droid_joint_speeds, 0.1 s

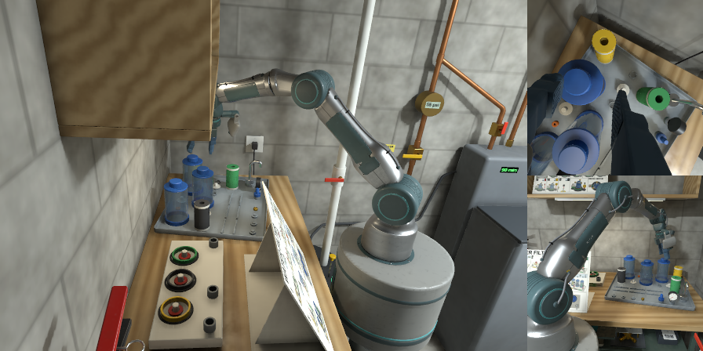R joints 6 43 66 -15 57 -129, 758 -135 192, 22 -24 -94, -77 -64 -2, 67. Torso joints 196. Base. Camera 51 1014 720, 34 -84 -42, -91 -40 7

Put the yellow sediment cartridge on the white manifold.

[0.20, 0.54, -0.80, 0.02, -0.03, -0.58, 0.26, 0.000, 0.000, 0.000, 0.00]
